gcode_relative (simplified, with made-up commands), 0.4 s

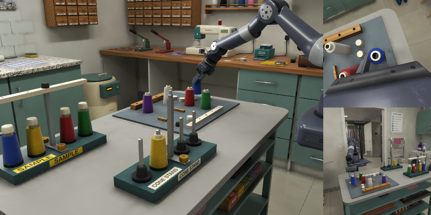R 760 -196 911, 56 -2 -83, -4 -100 0, 43. Base. Camera -32 1207 1274, 56 -77 -31, -81 -59 -1

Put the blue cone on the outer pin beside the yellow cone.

G91 G1 X-9.8 Y58.9 Z69.9 A0.0 B0.0 C4.8 S33.2
